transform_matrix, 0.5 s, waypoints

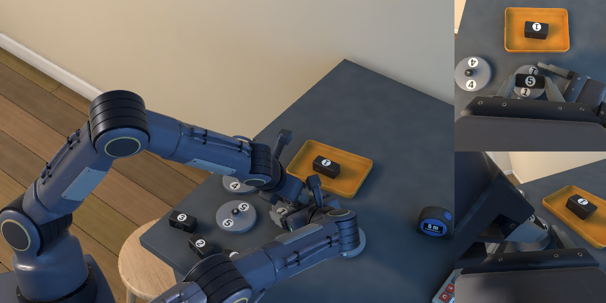R 585 246 888, -22 82 -52, 96 26 0, 89. L 581 255 924, 37 33 -87, 66 -75 -1, 59. Camera 357 -824 2162, 7 71 -70, 97 -20 -11
right matrix: -0.139 0.965 -0.222 0.585 0.504 0.262 0.823 0.246 0.852 0.003 -0.523 0.888; gripper: 0.089
left matrix: 0.650 0.664 0.369 0.581 0.574 -0.748 0.334 0.255 0.498 -0.005 -0.867 0.924; gripper: 0.059

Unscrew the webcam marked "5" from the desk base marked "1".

right matrix: -0.138 0.966 -0.218 0.585 0.507 0.258 0.822 0.247 0.851 0.003 -0.525 0.888; gripper: 0.074
left matrix: 0.613 0.708 0.350 0.581 0.611 -0.706 0.358 0.255 0.501 -0.006 -0.866 0.924; gripper: 0.077
